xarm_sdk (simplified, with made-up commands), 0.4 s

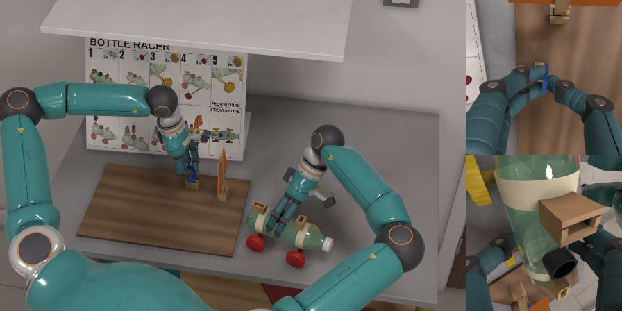R 481 -109 65, -42 28 -86, -90 2 44, 53, tips 0 -37 145, 12 33 146, -12 33 147. L 533 152 85, 12 -15 -98, -96 -25 -8, 0, tips 0 9 145, 12 -6 146, -12 -6 146. Camera -494 -503 1362, 62 32 -71, 43 -90 -3
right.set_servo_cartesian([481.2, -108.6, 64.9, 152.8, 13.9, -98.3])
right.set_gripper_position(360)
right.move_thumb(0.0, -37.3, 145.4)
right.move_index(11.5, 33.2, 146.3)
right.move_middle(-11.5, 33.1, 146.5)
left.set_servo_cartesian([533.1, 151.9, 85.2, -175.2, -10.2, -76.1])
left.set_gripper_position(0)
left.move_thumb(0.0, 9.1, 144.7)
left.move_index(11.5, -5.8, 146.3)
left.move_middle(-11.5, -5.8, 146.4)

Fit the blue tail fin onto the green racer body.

right.set_servo_cartesian([481.1, -108.7, 65.1, 152.8, 13.9, -98.3])
right.set_gripper_position(256)
right.move_thumb(0.0, -14.1, 140.0)
right.move_index(11.5, 16.2, 142.4)
right.move_middle(-11.5, 15.1, 142.5)
left.set_servo_cartesian([459.6, 92.0, 121.3, -175.4, -10.2, -80.3])
left.move_thumb(0.0, -23.3, 121.1)
left.move_index(11.5, 21.2, 129.3)
left.move_middle(-11.5, 23.3, 128.4)
